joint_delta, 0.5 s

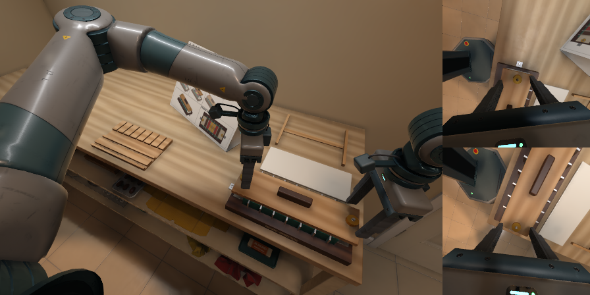R joints 83 52 -80 135 -90 96 166, 439 -228 104, 0 0 -100, 99 11 0, 74. L joints 102 25 -102 119 -84 79 -165, 488 57 108, 0 0 -100, 98 21 0, 75. Torso joints 700. Base. Camera 134 22 566, 67 20 -72, 29 -96 0

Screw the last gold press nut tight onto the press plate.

R598490529482615538508525 L578518551564594530541525 T501 B500500500
